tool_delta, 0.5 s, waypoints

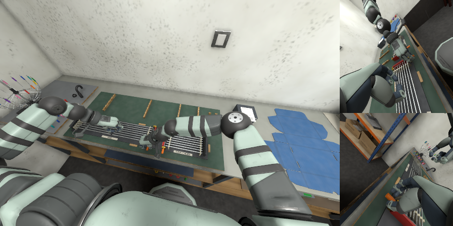R -130 635 245, 0 100 -2, -97 0 23, 19, tips 12 24 105, 20 55 106, 6 56 106, -8 34 55. L -281 532 292, 1 100 -1, -98 1 -21, 3, tips 14 -28 91, 15 -51 92, 5 -37 62, -8 -34 55. Base. Head 12 52. Camera 688, 0 79 62, 100 0 0

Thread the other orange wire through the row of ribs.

R507499444500500500516t500492500i500508500m500508500r500500500 L500500500t500500500i500500500m500500500r500500500
